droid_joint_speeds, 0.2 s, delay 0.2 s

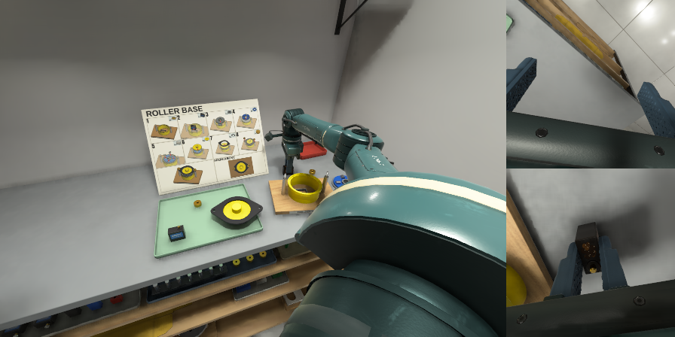R joints 63 66 -62 42 -99 85 -73, 434 -659 30, 0 0 -100, 72 -69 0, 19. L joints 104 25 -70 89 -77 115 -111, 442 99 324, 0 0 -100, 0 100 0, 110. Torso joints 350. Base. Head -48 35. Camera 88 -65 495, 55 -61 -57, -74 -67 0

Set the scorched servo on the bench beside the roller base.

[-0.01, 0.03, 0.00, 0.07, 0.01, 0.00, 0.04, 0.69, 0.00, 0.02, 0.01, 0.02, 0.01, 0.00, 0.00, 0.00, 0.000, 0.000, 0.000, 0.00, 0.00, 0.00]
